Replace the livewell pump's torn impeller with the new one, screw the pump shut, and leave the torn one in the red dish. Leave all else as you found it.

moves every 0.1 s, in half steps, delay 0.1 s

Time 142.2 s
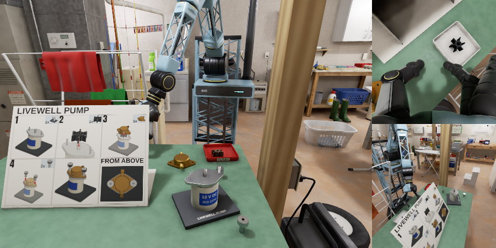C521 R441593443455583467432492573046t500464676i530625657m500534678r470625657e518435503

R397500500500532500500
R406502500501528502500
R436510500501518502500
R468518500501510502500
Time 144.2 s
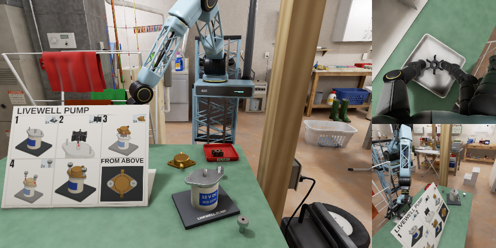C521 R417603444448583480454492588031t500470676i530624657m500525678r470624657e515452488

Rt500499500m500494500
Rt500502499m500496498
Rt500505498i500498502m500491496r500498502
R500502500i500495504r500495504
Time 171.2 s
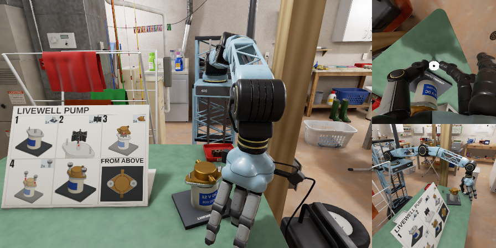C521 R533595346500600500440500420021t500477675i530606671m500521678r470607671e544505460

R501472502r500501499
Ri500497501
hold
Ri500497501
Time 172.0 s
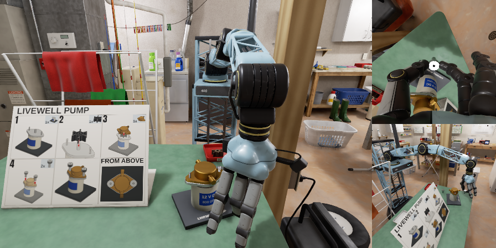C521 R533587346500600500443500418021t500477675i530595676m500521678r470603674e544501460

R496420505500460500500
R490416506500456500500
R484424512500454500500
R473436517500452500500
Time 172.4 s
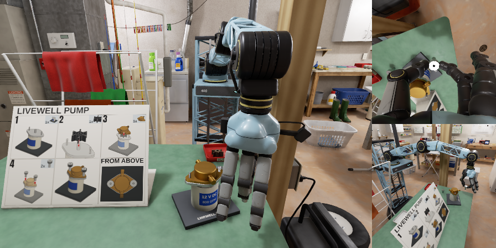C521 R532574347500600500464500407021t500477675i530595677m500521678r470603674e543495462

R464448525500452500500
R450460533502454499500
R441472538502454499500
R429486542500454500500
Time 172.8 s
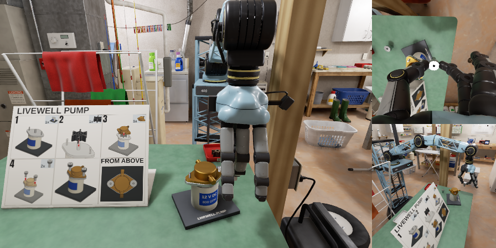C521 R523562352500600500502500400020t500477675i530595677m500521678r470603674e537480467

R425492547500454500500
R420496550500454500500
R421500547501454502500
R441512538501460502500
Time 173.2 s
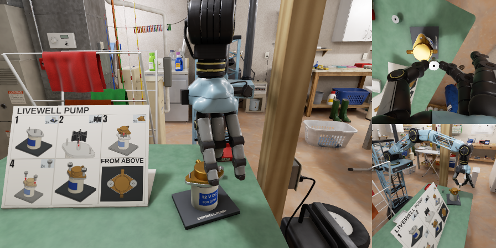C521 R510561360501600500531500405020t500477675i530595677m500521678r470603674e531471472

R465524524500468500500e484488509
R484532509500480500500
R495530503
R500518500
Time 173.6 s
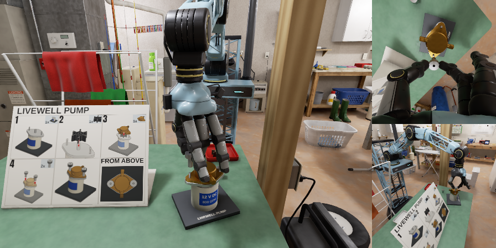C521 R501565366501600500552500415020t500477675i530595677m500521678r470603674e527467475

hold
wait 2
R500500500
R500502500
R501504502
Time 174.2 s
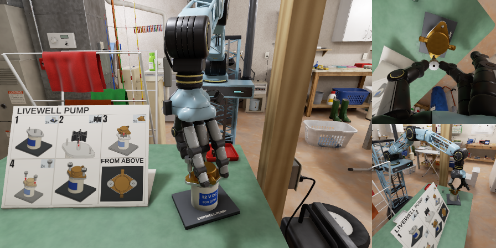C521 R501567366500600500552500415020t500477675i530595677m500521678r470603674e527468475

R501508502
R500510500
R500510500500498500500
R500510500
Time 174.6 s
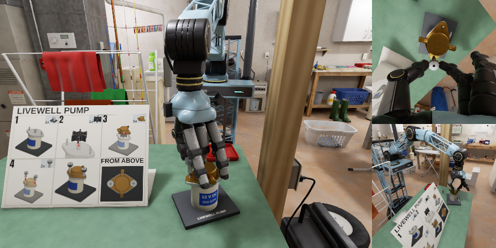C521 R501569366500600500552500415020t500477675i530595677m500521678r470603674e527468474

R500510500
R500510500
R500510500
R500508500
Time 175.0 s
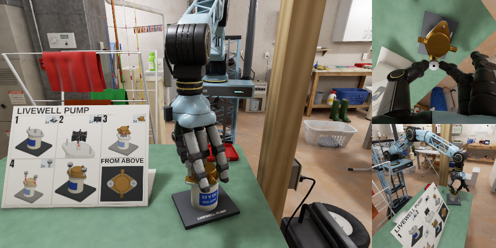C521 R501571366500600500553500415020t500477675i530595677m500521678r470603674e526469474

hold
hold
R500500500500536500500
R500500500500572500500
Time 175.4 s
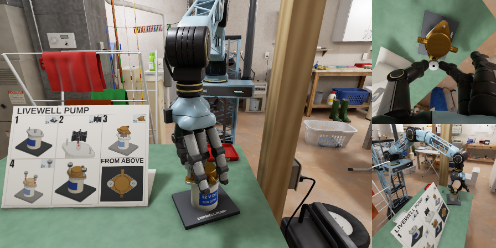C521 R501572366500600500552500414020t500476675i530595677m500520677r470603674e527469474

R502502499500590500500
R500500500500590500500
R500500500500590500500
R501500502500590500500
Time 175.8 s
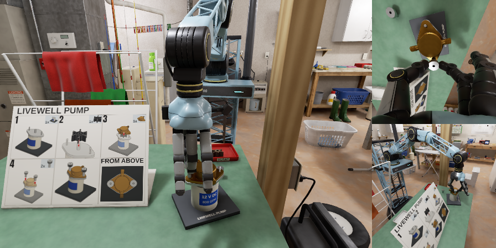C521 R501572366500600500492500400020t500476675i530595677m500520677r470603674e531470473

R503500501500590500500
R502500499499588498500
R502500499499588498500
R502500499500590500500
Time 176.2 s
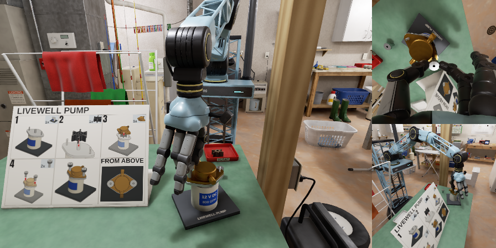C521 R501572366500600500434500425021t500477675i530595677m500521677r470603674e536471472

R502500499502590499500
R502500499500590500500
R501500502500590500500e528508493
R503500501500584500500t500506498m500490497r500504498
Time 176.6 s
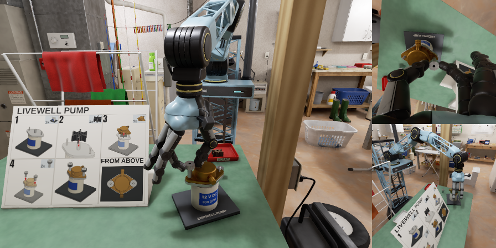C521 R501572366500600500402500480021t500477675i530595677m500521677r470603674e540472471

R502502499500558500500t500502499m500496499r500502499
R500500500500530500500t500499500m500499500r500499500
R502500499500512500500t500499500m500500499r500498501
Rt500499500m500501500
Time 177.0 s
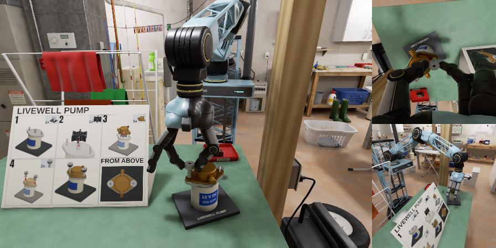C521 R501572366500600500401500516022t500476675i530595677m500522678r470604673e543473470

Rt500498500r500497502
Rt500496500i500504498m500502500r500501500
R500500500500492500500t500497500m500502500r500502499
R498500501500462500500r500504498
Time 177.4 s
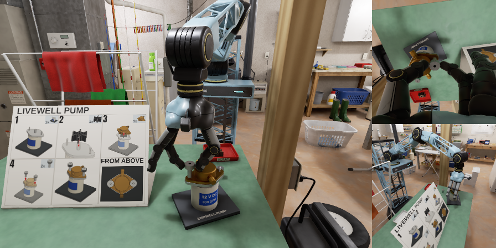C521 R501572366500600500401500517028t500474675i530596676m500525678r470603674e543473470

R498500501500428500500
R498498501500410500500
R498498501500406500500t500499500i500512493r500509494
R500498500500406500500i500516490m500501500r500511493
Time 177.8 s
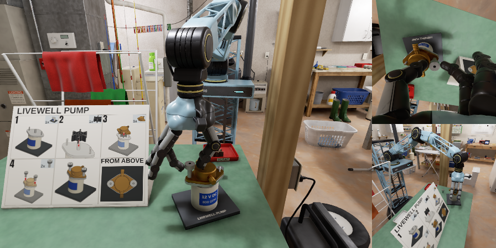C521 R501572366500600500403500475030t500473675i530598675m500526678r470604673e540472471

R498500501500406500500i500518488r500516488
R500500500500406500500i500514490r500511491
R499500503500406500500i500510492r500506495
R500498500500406500500i500507495r500505496e482496505
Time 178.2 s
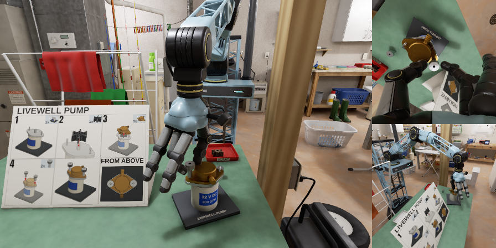C521 R501572366500600500447500415031t500472675i530619661m500527678r470617664e533470472

R500498500500406500500t500499500
R500498500500406500500
R498498501500406500500r500505495
R498498501500406500500
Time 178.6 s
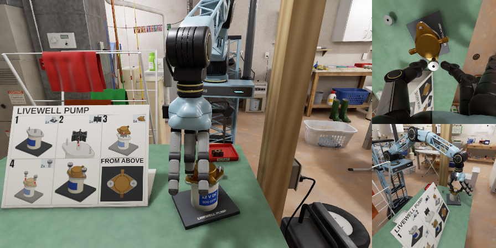C521 R501572366500600500512500401032t500471675i530624657m500527678r470621660e529469473

R500500500500406500500r500504496
R500500500500406500500r500503497
R498500501500406500500r500503497
R498500501500408500500r500503497
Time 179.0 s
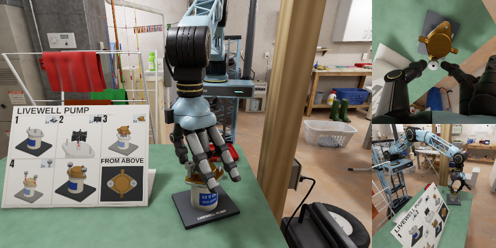C521 R501572366500600500571500430032t500471675i530624657m500527678r470620661e524469474

R500500500500408500500r500503497
R500500500498406501500i500500499r500503497
R500500500498406501500r500503497
R499500503500406500500i500501499m500499500r500507494
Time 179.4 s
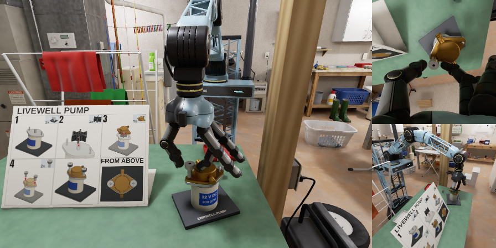C521 R501572365500600500598500481032t500471675i530624658m500527678r470618663e520469475

R498500501500406500500t500504500m500495500
R498500501500410500500
R500498500500436500500m500495500
R502498499500470500500t500504500
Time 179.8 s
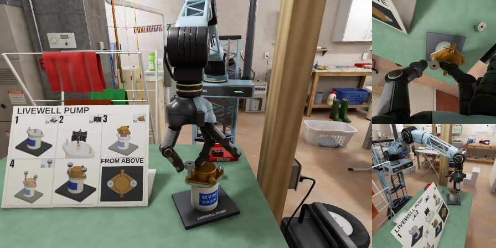C521 R501572366500600500585500552026t500474675i530625656m500523678r470624657e514470476

R500500500500522500500t500500501m500498499
R500500500500566500500t500503499i500496503m500493497r500498502e525496495
R500500500500590500500t500506498i500493506m500488496r500493506
R502498499500596500500t500507497i500493506m500487496r500490508
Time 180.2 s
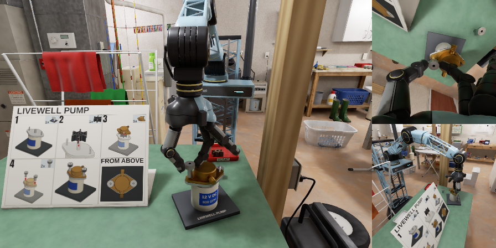C521 R501572366500600500595500531023t500475676i530623658m500521677r470624658e517470476

R500498500500596500500t500508497i500492506r500491507
R500498500500594500500i500492506m500488496r500492506
R500498500500594500500t500507498i500492506r500492505
R500498500500594500500i500492505r500492505
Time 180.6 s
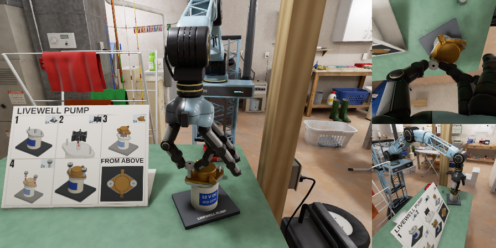C521 R501572366500600500596500473021t500476675i530614665m500520677r470614666e521469475

R500498500500594500500i500492505r500492505
R500498500500594500500i500492505r500492505
R500498500500594500500i500492505r500492504
R500498500500594500500i500492504
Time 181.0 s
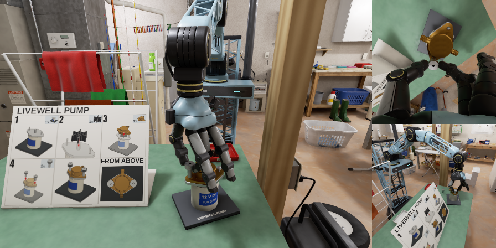C521 R501572366500600500558500418021t500476675i530605671m500520677r470604672e526469474

R501498502500594500500i500495502r500496502
R501498502500594500500i500497501r500496502
R501498502501594497500i500497501
R501498502501594497500
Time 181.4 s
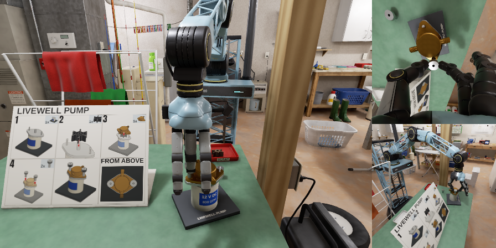C521 R501572366500600500486500401021t500476675i530597675m500520677r470597676e531470473

R501498502500594500500e530506492
R503498501500594500500
R503498501500594500500
R501498502500594500500
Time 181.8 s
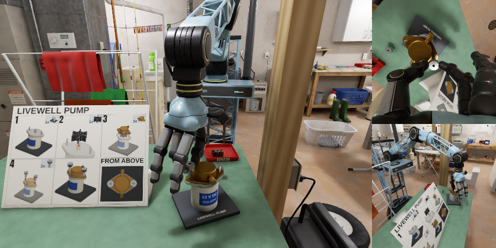C521 R501572366500600500427500432021t500476675i530595676m500520678r470595676e537471472

R503498501500592500500
R503500501502592499500
R503500501501592497500t500506498m500489496
R503498501500570500500t500502499m500495498
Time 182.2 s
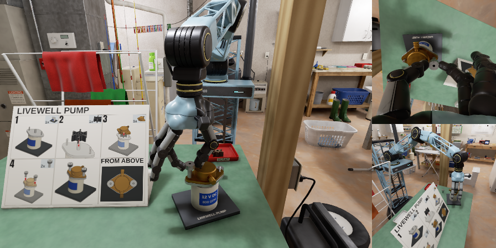C521 R501572366500600500401500483021t500476675i530595676m500520678r470595676e540472471

R503498501500538500500t500499500m500500501
R502500499500514500500m500501500
Rt500498500
Rm500500499
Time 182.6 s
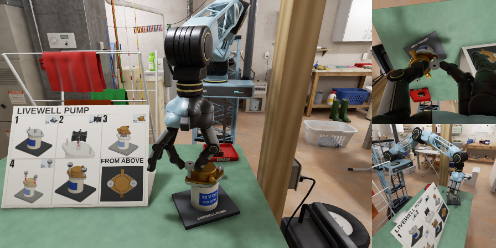C521 R501572366500600500402500517024t500476675i530595676m500523679r470595676e542473470

Rt500497500m500501499
Rm500502499
R500498500500488500500
R500498500500454500500m500501500
